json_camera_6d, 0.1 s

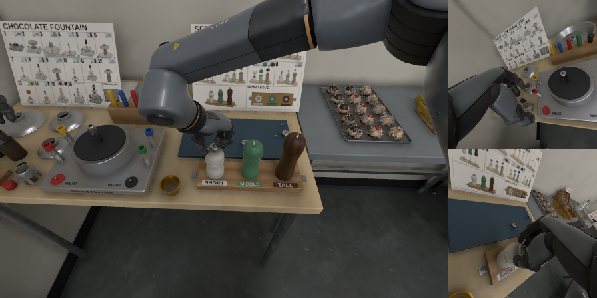R -29 -8 542, -1 66 75, 78 -46 42, 31, tips 17 23 123, 26 70 124, 6 71 125, -13 41 66. L -444 -43 421, -1 66 75, 47 67 -58, 60, tips 16 -8 124, 27 -85 125, 6 -85 125, -13 -40 66. Base. Head 0 49. Camera 1394, 0 -66 -75
{"right": {"position": [-0.029, -0.008, 0.542], "rotation": [-0.623, -0.588, 0.516, 0.782, -0.464, 0.417], "gripper": 0.031, "thumb": [0.017, 0.023, 0.123], "index": [0.026, 0.070, 0.124], "middle": [0.006, 0.071, 0.125], "ring": [-0.013, 0.041, 0.066]}, "left": {"position": [-0.444, -0.043, 0.421], "rotation": [0.883, -0.349, 0.315, 0.470, 0.666, -0.579], "gripper": 0.060, "thumb": [0.016, -0.008, 0.124], "index": [0.027, -0.085, 0.125], "middle": [0.006, -0.085, 0.125], "ring": [-0.013, -0.040, 0.066]}, "base": [0.000, 0.000, 0.000], "head": [0.000, 0.849]}

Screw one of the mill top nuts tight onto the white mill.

{"right": {"position": [-0.029, -0.008, 0.541], "rotation": [-0.907, -0.317, 0.278, 0.422, -0.676, 0.604], "gripper": 0.031, "thumb": [0.017, 0.023, 0.123], "index": [0.025, 0.071, 0.124], "middle": [0.006, 0.071, 0.124], "ring": [-0.013, 0.041, 0.067]}, "left": {"position": [-0.444, -0.043, 0.421], "rotation": [0.882, -0.349, 0.316, 0.470, 0.666, -0.578], "gripper": 0.060, "thumb": [0.016, -0.008, 0.124], "index": [0.027, -0.085, 0.125], "middle": [0.006, -0.085, 0.125], "ring": [-0.013, -0.040, 0.067]}, "base": [0.000, 0.000, 0.000], "head": [-0.001, 0.849]}
